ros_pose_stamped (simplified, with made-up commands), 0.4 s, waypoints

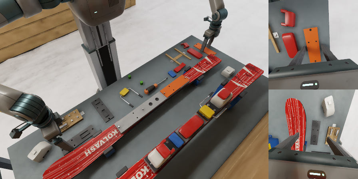R 446 -491 147, 0 0 -100, -100 4 0, 128. L 420 628 18, 0 0 -100, 0 100 0, 72. Base. Camera 833 -361 801, -48 33 -81, 62 78 -4
right_pose: {position: {x: 0.4462, y: -0.4915, z: 0.1468}, orientation: {x: -0.692, y: 0.722, z: -0.002, w: 0.001}}
right_gripper: {position: 0.1280}
left_pose: {position: {x: 0.4202, y: 0.6283, z: 0.0184}, orientation: {x: 0.000, y: -1.000, z: 0.002, w: 0.000}}
left_gripper: {position: 0.0718}
base: {forward: 0.0000, left: 0.0000, turn_left: 0.000}

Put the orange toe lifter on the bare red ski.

right_pose: {position: {x: 0.4460, y: -0.4916, z: 0.1468}, orientation: {x: -0.692, y: 0.722, z: -0.001, w: 0.002}}
left_pose: {position: {x: 0.4204, y: 0.6286, z: 0.0136}, orientation: {x: 0.000, y: -1.000, z: 0.002, w: -0.001}}
